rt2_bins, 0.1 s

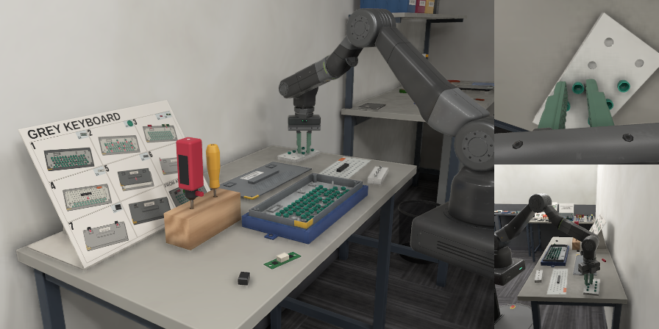R 719 -82 30, 0 0 -100, 70 72 0, 20. Base. Camera -374 1085 448, 74 -61 -28, -64 -77 -2

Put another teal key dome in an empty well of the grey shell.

0 128 128 128 128 128 128 209 128 128 128
